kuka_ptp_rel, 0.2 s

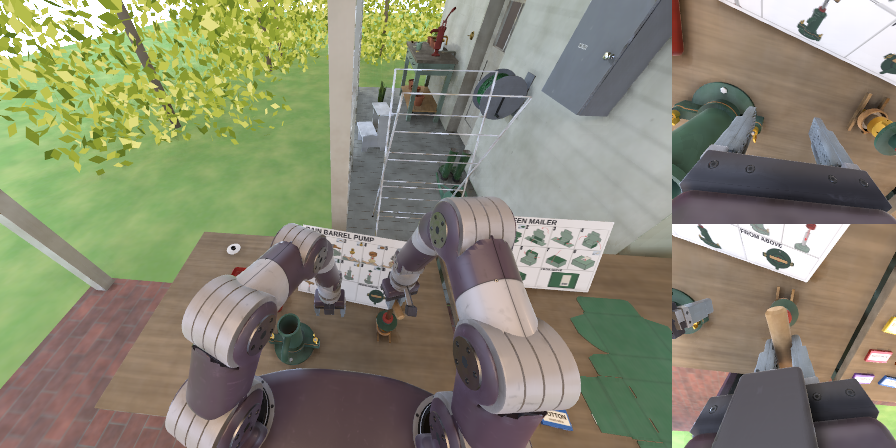R joints -8 22 37 103 -1 18 -11, 390 -144 239, 0 0 -100, 34 -94 0, 23. L joints -21 34 57 73 0 15 -155, 391 60 125, 0 0 -100, 6 -100 0, 75. Torso joints 824. Base. Camera 23 7 961, 69 6 -72, 9 -100 0

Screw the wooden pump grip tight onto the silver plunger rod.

R: PTP_REL {A1 0.14, A2 -0.14, A3 0.03, A4 0.12, A5 0.06, A6 -0.13, A7 1.06}
R: GRIP(0.0)
